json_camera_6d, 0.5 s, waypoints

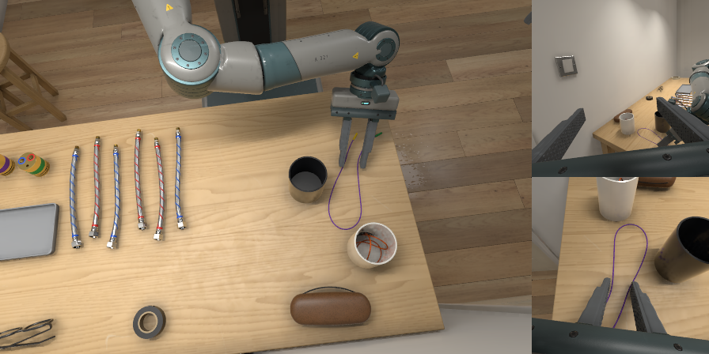R 200 -37 782, -1 82 57, -99 -8 9, 36. L 469 -210 508, -69 71 -14, -72 -65 26, 128. Camera 751, -6 -34 -94
{"right": {"position": [0.200, -0.037, 0.782], "rotation": [-0.123, 0.569, -0.813, -0.992, -0.079, 0.095], "gripper": 0.036}, "left": {"position": [0.469, -0.210, 0.508], "rotation": [-0.093, -0.275, -0.957, -0.719, -0.647, 0.256], "gripper": 0.128}}

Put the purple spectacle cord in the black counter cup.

{"right": {"position": [0.200, -0.037, 0.782], "rotation": [-0.122, 0.569, -0.813, -0.992, -0.081, 0.092], "gripper": 0.006}, "left": {"position": [0.469, -0.210, 0.508], "rotation": [-0.094, -0.276, -0.956, -0.719, -0.646, 0.257], "gripper": 0.128}}
